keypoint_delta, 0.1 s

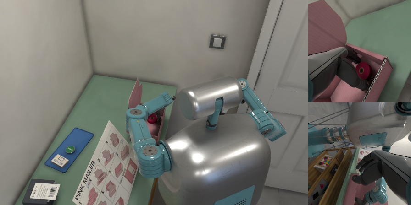R 324 1114 1091, -63 77 7, -32 -18 -93, 22, tips 15 28 124, 21 66 125, 4 65 125. L 4 1240 1197, 6 100 -4, 83 -7 -56, 78, tips 15 0 124, 21 -93 125, 4 -93 125. Base. Camera 2085, 1 68 73, 100 -1 0

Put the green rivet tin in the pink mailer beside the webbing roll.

R500500500501501504498499496t500500500i500500500m500500500 L501465500504500498496500503t500500500i500500500m500500500 B500500500
